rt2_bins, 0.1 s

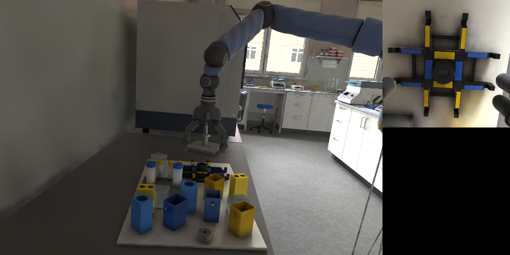R 799 -257 134, 0 0 -100, -100 3 0, 127, tips 0 -76 177, 15 73 178, -15 73 178. Base. Camera 922 786 463, -6 -97 -24, -100 4 7

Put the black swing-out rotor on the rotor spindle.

0 128 128 127 129 127 128 68 128 130 128 128 124 128 128 124 128 128 128 128
